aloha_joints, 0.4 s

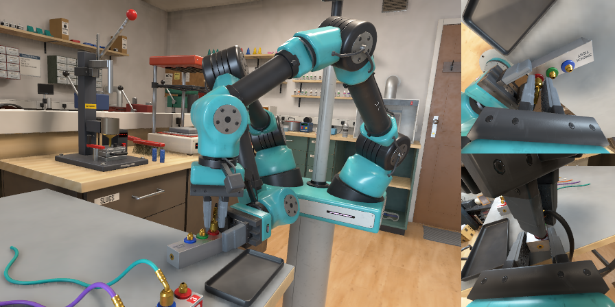R joints -14 64 115 -150 87 -20, 694 -10 23, 96 -24 -12, -25 -97 0, 35. L joints -25 58 79 -22 54 -104, 704 -19 60, 0 0 -100, 60 -80 0, 15. Camera 1176 273 268, -86 -48 -15, -50 87 6
[-0.429, 1.004, 1.374, -0.391, 0.949, -1.808, 0.16, -0.249, 1.117, 1.999, -2.617, 1.519, -0.352, 0.37]

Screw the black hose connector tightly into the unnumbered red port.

[-0.429, 1.004, 1.376, -0.392, 0.948, -1.259, 0.32, -0.249, 1.118, 1.998, -2.619, 1.520, -0.351, 0.00]
